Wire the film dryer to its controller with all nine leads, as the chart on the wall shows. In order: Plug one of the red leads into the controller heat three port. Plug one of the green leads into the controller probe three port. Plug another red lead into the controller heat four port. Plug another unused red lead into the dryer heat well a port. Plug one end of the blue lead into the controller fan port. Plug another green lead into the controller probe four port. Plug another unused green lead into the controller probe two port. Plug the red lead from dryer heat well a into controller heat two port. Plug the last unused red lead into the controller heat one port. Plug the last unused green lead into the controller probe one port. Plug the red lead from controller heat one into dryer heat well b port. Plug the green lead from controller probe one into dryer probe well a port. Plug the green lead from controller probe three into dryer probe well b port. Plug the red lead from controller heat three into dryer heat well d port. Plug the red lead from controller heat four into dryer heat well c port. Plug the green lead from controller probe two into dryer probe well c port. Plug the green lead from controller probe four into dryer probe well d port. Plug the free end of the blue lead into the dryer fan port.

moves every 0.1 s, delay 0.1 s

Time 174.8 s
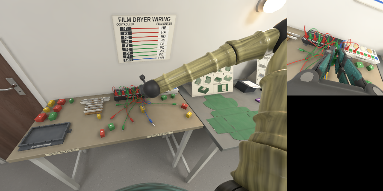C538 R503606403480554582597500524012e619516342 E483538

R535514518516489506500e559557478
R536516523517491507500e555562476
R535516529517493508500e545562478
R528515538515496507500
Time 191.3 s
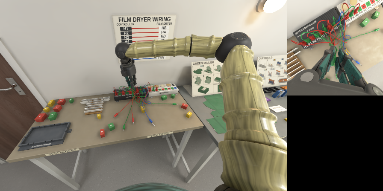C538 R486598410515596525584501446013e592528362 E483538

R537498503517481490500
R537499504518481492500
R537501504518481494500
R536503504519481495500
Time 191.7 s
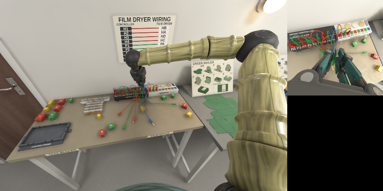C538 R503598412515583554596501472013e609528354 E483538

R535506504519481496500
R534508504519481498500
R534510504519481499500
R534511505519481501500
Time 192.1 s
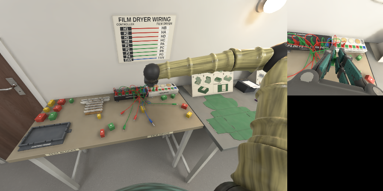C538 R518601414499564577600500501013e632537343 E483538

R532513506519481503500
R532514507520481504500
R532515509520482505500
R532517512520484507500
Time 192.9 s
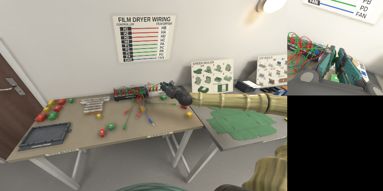C538 R540613424459517590591500541013e664570315 E483538

R505522543510499505500
R499523545506500503500
R495519539
R496514528
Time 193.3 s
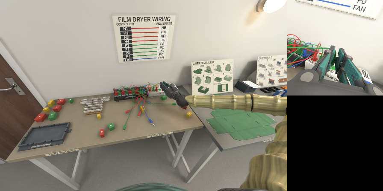C538 R541623442456503590590500544013e657575326 E483538

R497510519
R499508512
R499505507
R499502503
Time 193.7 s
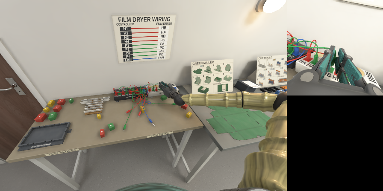C538 R541627448456503590590500544013e653575330 E483538

hold
R500500500
hold
hold
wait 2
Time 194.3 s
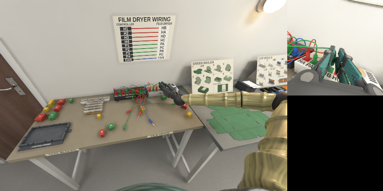C538 R541627449456503590590500544013e653575331 E483538

hold
R499499500
hold
hold
R499499499
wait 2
R499502500
R498504500
R498505500
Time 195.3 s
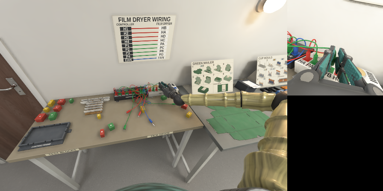C538 R540627449456503590590500544013e653575332 E483538

R499506500
R500507499
R500508499
R499510499
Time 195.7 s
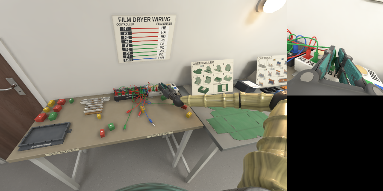C538 R540630449456503590590500544013e652576332 E483538

R499512499
R499511499
R499512500
R499511500498500500500
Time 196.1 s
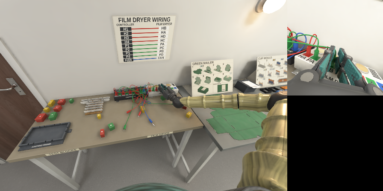C538 R540633449457501590590500543013e651577334 E483538

R499508500
R499503500
R499499500
R499498499
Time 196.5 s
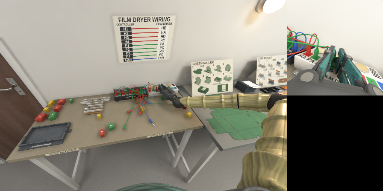C538 R540632449457503590590500543013e651577333 E483538

R499498499
hold
hold
hold
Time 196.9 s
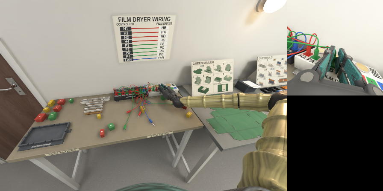C538 R540632449457503590590500543013e651577333 E483538

hold
R499498499500500500510
R499499499500500500505
hold
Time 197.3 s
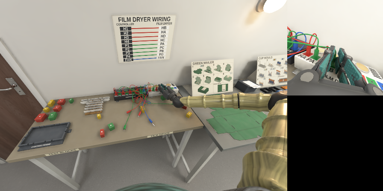C538 R540632449457503590590500543023e651577333 E483538

hold
hold
R503499494
R506496486
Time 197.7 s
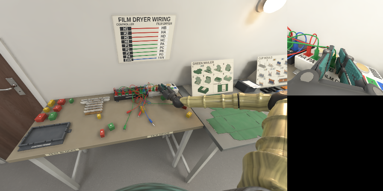C538 R540632448457503590590500543018e652577332 E483538

R510486479
R511474476499501499500
R512471475495503498500
R512476474490506496500
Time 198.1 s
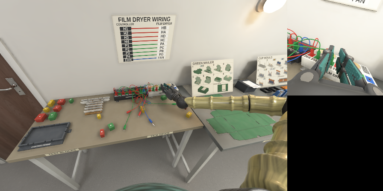C538 R545625440458505591591500542018e657576325 E483538

R511480473487508494500
R504485474485509494500
R496489475483510495500
R488492476481510494500e493482510
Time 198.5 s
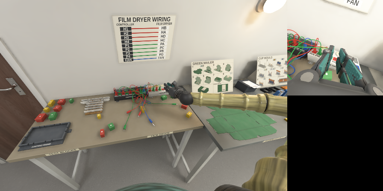C538 R548617428471526592595501530018e664571315 E483538

R480495475478512494500e481473525
R473498475475514495511
R467499477474515496500
R465501479474515496500
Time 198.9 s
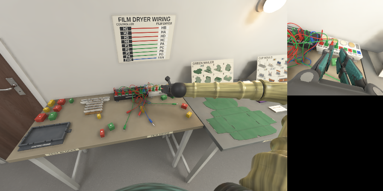C538 R539615418489556582599502512026e656560324 E483538

R464502480473515498500
R464503481473515500500
R463504481473515501500
R463505481474515503500
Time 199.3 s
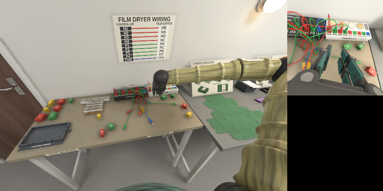C538 R525617409505583555599501490029e636542341 E483538

R463508481474514505500e461493526
R465513482474514506500e465503525
R466520484475515507500e471511523
R467526485477514508500
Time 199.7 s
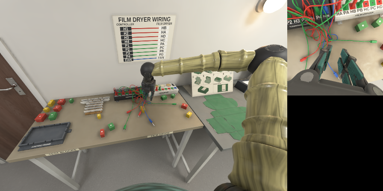C538 R508623400505599514594500466029e616539355 E483538

R472530487483510507500
R478530490490506505500
R484526492
R489519495
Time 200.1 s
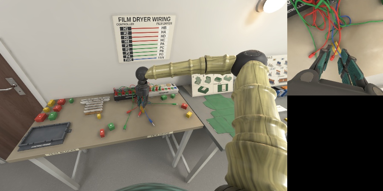C538 R499634396499600497590500457029e610545360 E483538

R494511497
R496506498
hold
R499501500
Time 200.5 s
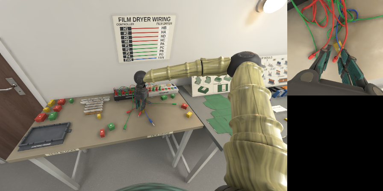C538 R496638395498600497590500456029e607547362 E483538

hold
hold
hold
hold
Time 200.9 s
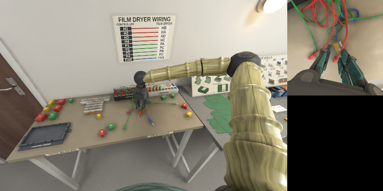C538 R496638395498600497590500456029e608547362 E483538

hold
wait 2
R498500493500501500489
R496500485500502500500
R494499479500504500500
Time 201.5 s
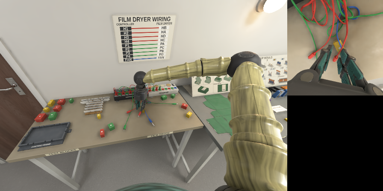C538 R496638393498600497590500456019e608547362 E483538

R493499476499505500500
R494500480
R496501486500502500500
R496501490500501500500
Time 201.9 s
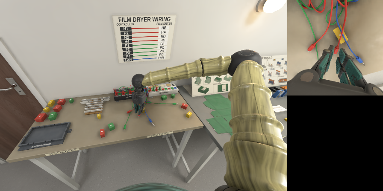C538 R494638384498600497587500451018e607545362 E483538

R495503490e496505503
R495510491e496507504
R496516493
R498515496
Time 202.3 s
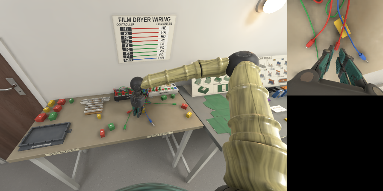C538 R492642381498600497587500450018e606546363 E483538

R499512498
R499509499
R500506501
R502503504
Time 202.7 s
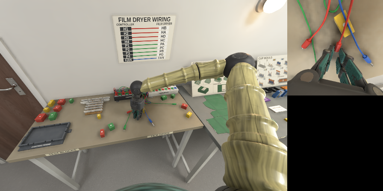C538 R491647380498600497587500450018e604548364 E483538

R504501506
R504500507
R504499507
R502499505
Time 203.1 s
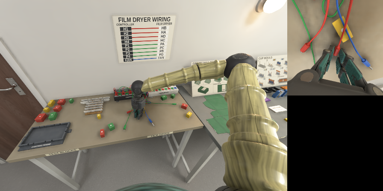C538 R493647382498600497587500450018e605549364 E483538

hold
R500500500
R500500499500500500482
hold
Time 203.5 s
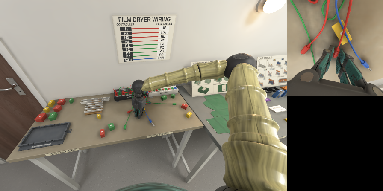C538 R493647383498600497587500450018e606549364 E483538

hold
hold
hold
hold
R497497495
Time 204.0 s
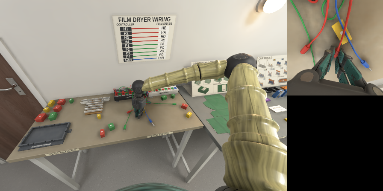C538 R493647383498600497587500450012e606549364 E483538

R493495489
R490496484
R489498481
R491500483
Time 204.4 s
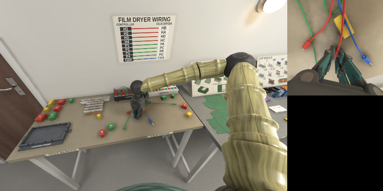C538 R491646379498600497587500450012e604548364 E483538

R494501488
R496501493
R498501497
hold
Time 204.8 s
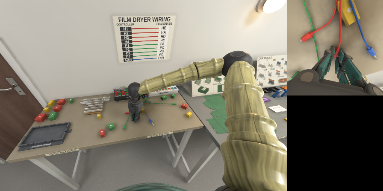C538 R488646374498600497587500450012e601547365 E483538

R500500500500500500510
R500500500500500500506
hold
hold
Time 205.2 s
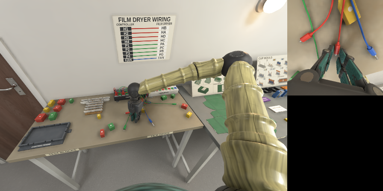C538 R488646374498600497587500450022e601547365 E483538

R500498500
R500491500e502498498
R501484502e503496497
R504483511500500499500e505496497
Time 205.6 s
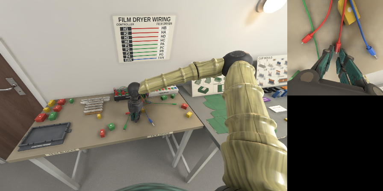C538 R488645374498600497587500450018e602546365 E483538

R506487519
R508493521
R507496519
R505498514
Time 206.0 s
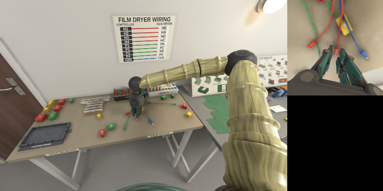C538 R491639381499600497587500450018e604546363 E483538

R504499510
R502499506
R501499504500500500511
hold
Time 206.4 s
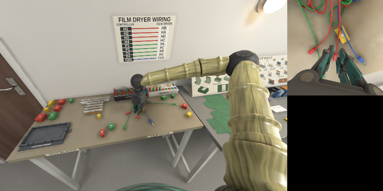C538 R493639385499600497587500450018e605546363 E483538

hold
hold
hold
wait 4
R500500497501496500489
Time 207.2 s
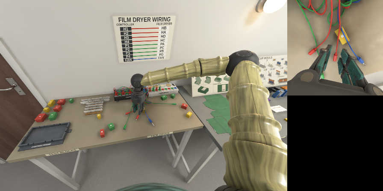C538 R493639386499600497587500450029e605546363 E483538

R501501494501492500500
R501501494500492500500
R500501495500494500500
R500504497
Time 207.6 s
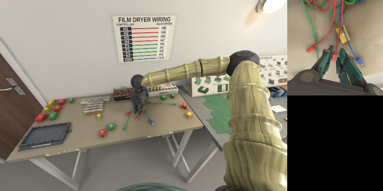C538 R493639384499600497591500459018e606546363 E483538

R500508498500499500500
R500512499
R499514500
R499512501
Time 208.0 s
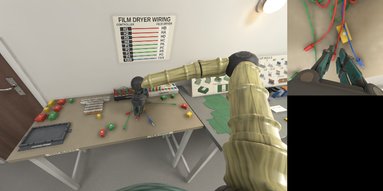C538 R493642383499600497592500461018e606547363 E483538

R500510500
R500507499
R500505499
hold
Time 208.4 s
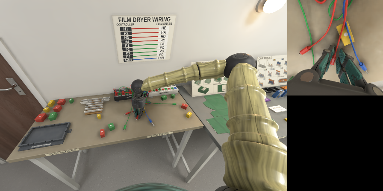C538 R493647384499600497592500461018e605549364 E483538

hold
R499499500500500500482
hold
R500500500
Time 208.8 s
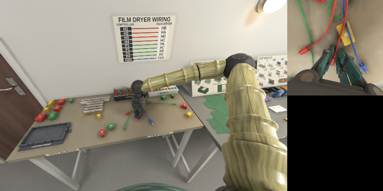C538 R493647384499600497592500461014e605549364 E483538

hold
hold
hold
R499491499e501500499
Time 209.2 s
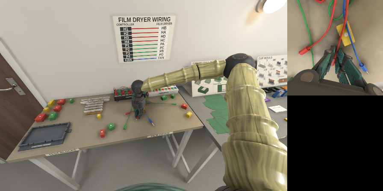C538 R493647384499600497592500461012e605549364 E483538

R500481499
R501470499500499500500
R503462500500498500500
R511458501501496499500
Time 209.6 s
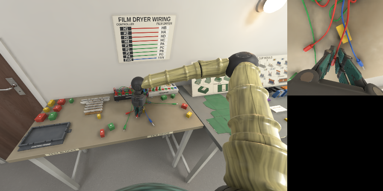C538 R493638383498600497592500462012e607544362 E483538

R522459503502494499500
R534468508506491498500e531492480
R543480513511488496500e537497477
R545488516517487495500e538500475
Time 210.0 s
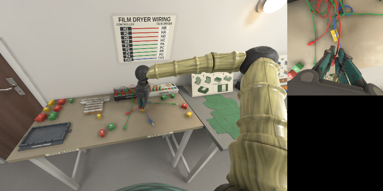C538 R505622386500600504596501472012e621540353 E483538

R544491517521488495500e539503473
R542493518523489496500e540508471
R541494520523488497500e542515469
R541496523523488498500e544522466
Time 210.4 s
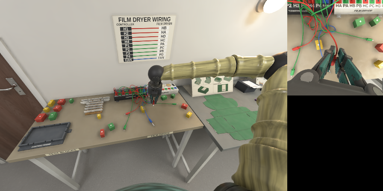C538 R524619394503594534600501490012e639544340 E483538

R540497525524489499500e545528463
R539499526524489500500
R537499528524488501500
R536500530523488503500
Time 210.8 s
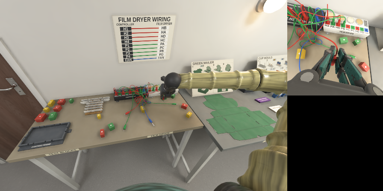C538 R541617405495577563600500508012e657558323 E483538

R534501531523488504500
R532501533524488505500
R529501535524489506500
R523501536522491506500
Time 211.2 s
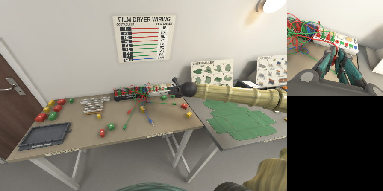C538 R555618419478551583597500525012e669573306 E483538

R517501537519493506500
R511504540517495505500
R506509544514497505500
R500513544509498504500
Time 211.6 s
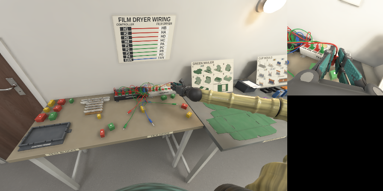C538 R562618434468528591594500533012e669575306 E483538

R496515539
R496514529
R496512520
R497510513
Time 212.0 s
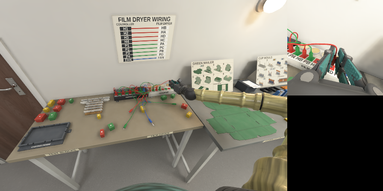C538 R562624450465519592594500535012e663573317 E483538

R498507508
R499504503
hold
R499500500
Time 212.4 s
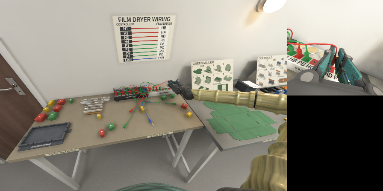C538 R561627454465519592594500535012e660573321 E483538

hold
hold
hold
hold
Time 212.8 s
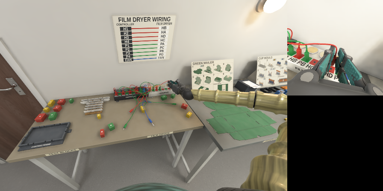C538 R561627454466519592594500535012e660573322 E483538

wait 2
R501503499
R502506498
R501507499
R500506500
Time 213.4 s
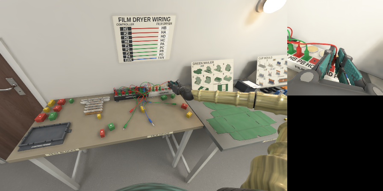C538 R562629454466519592594500535012e660574322 E483538

R499506500
R499507499
R500509499
R500509499
